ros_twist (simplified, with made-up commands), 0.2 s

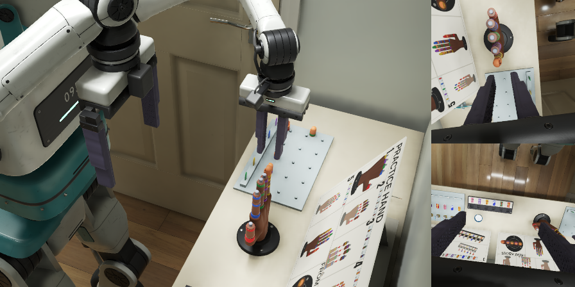R 360 -139 477, 0 0 -100, 0 100 0, 128. L 489 174 236, 0 0 -100, -100 0 0, 27. Base. Camera 729 -650 1094, -29 65 -70, 92 40 -1

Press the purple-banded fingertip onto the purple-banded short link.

right_twist: {linear: {x: 0.000, y: 0.000, z: 0.000}, angular: {x: 0.00, y: 0.00, z: 0.00}}
right_gripper: {position: 0.128}
left_twist: {linear: {x: -0.037, y: 0.151, z: -0.134}, angular: {x: -0.01, y: -0.01, z: -0.08}}
left_gripper: {position: 0.027}
cmd_vel: {linear: {x: 0.000, y: 0.000}, angular: {z: 0.00}}
